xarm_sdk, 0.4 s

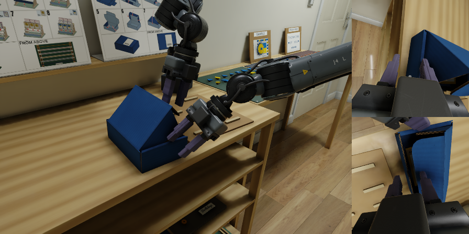R 485 -60 138, 29 -1 -96, 95 -5 29, 40. L 554 54 72, 63 -34 -70, -5 -92 39, 45. Base. Camera 913 476 423, -57 -69 -44, -78 62 3
right.set_servo_cartesian([485.3, -60.0, 138.2, 162.9, -0.2, 87.0])
right.set_gripper_position(361)
left.set_servo_cartesian([554.0, 54.4, 72.0, 150.7, -36.6, 15.2])
left.set_gripper_position(407)
base.move(0.0, 0.0, 0.0)

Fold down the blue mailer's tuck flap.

right.set_servo_cartesian([473.1, -59.3, 131.1, 163.2, -0.2, 86.9])
left.set_servo_cartesian([564.5, 59.9, 125.8, 147.9, -25.5, 10.6])
left.set_gripper_position(6)
base.move(-0.1, 0.0, 0.0)
